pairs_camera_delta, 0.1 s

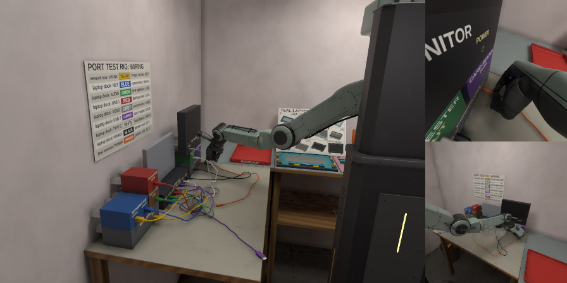R -36 125 1512, -38 89 27, 22 -19 96, 0, tips 21 47 129, 25 65 132, 8 53 76, -13 51 69. Base. Camera 545, 1 -96 -27

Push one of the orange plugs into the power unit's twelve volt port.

position x=-9 y=-5 z=-1 rotation rx=+0.2 ry=-0.1 rz=+0.4 thumb thumb_x=+4 thumb_y=+23 thumb_z=-15 index index_x=+5 index_y=-24 index_z=-18 middle middle_x=+0 middle_y=+0 middle_z=+0 ring ring_x=+0 ring_y=+0 ring_z=-1 | base forward=+0 left=+0 turn_left=+0.0
